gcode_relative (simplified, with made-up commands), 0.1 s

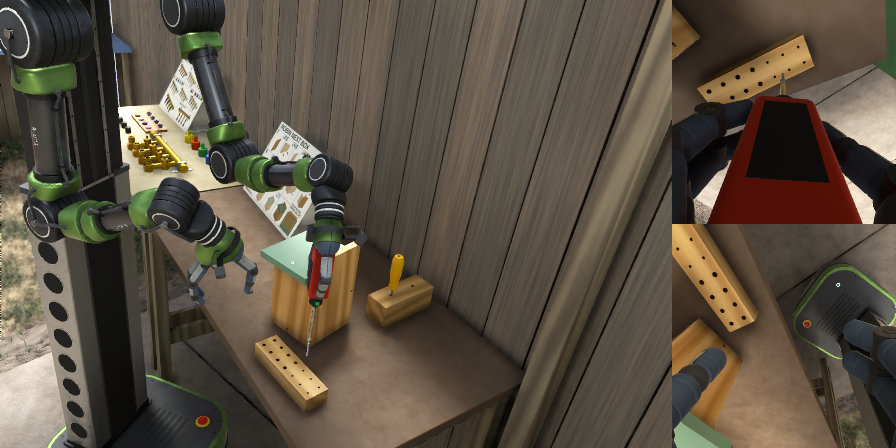R 420 -181 1108, 1 14 -99, -79 -60 -9, 79, tips 0 -49 145, 12 48 147, -12 48 147. L 589 -87 1121, 1 -17 -99, 49 -86 15, 35, tips 0 25 144, 12 -27 146, -12 -26 146. Base. Camera 889 -960 1781, -27 84 -48, 93 36 11

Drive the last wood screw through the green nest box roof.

T1 G91 G1 X0.0 Y0.0 Z0.0 A0.0 B0.0 C0.0 S79.7
T2 G91 G1 X-13.9 Y14.6 Z12.9 A-1.8 B1.1 C2.2 S19.9
